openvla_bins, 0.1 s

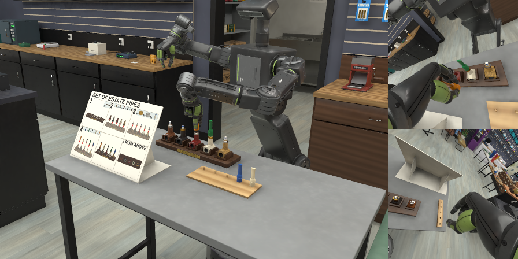R -134 -316 1746, 0 94 34, -83 19 -53, 6, tips 15 32 124, 15 62 125, 7 44 74, -10 40 66, -21 39 59. L 9 -18 1465, 0 94 34, -20 33 -92, 11, tips 16 -34 124, 24 -59 125, 6 -61 125, -10 -43 56, -22 -42 51. Base. Camera 642, 1 -94 -34

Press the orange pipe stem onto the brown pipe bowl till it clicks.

128 128 128 128 128 128 15 128 128 128 128 128 128 128 128 128 128 128 128 128 128 128 118 118 139 128 129 128 0 128 128 128 128 128 128 128 128 128 128 128 128 128 128 128 128 128 128
